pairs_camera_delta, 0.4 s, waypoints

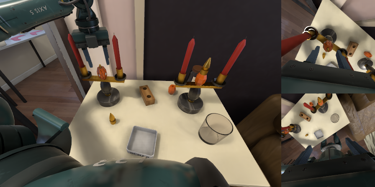R 170 -161 112, 0 71 70, 90 31 -31, 110. L -168 -125 467, 1 71 70, 95 -21 21, 55. Base. Head 26 45. Camera 456, 0 -71 -70

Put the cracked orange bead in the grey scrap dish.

R: position x=+0 y=+0 z=+0 | L: position x=+0 y=+33 z=+32 rotation rx=+0.0 ry=+0.0 rz=-0.1 | base forward=+0 left=+0 turn_left=+0.0
